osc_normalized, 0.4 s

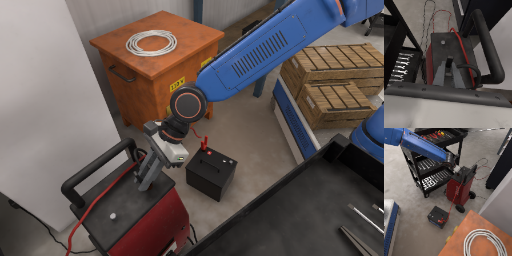R 495 -1023 563, 32 -53 -79, -86 -51 0, 17. Camera 801 -895 1122, -67 3 -74, 6 100 -1

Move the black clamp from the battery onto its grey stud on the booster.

[0.000, 0.001, -0.072, 0.000, 0.000, 0.000, 1.00]
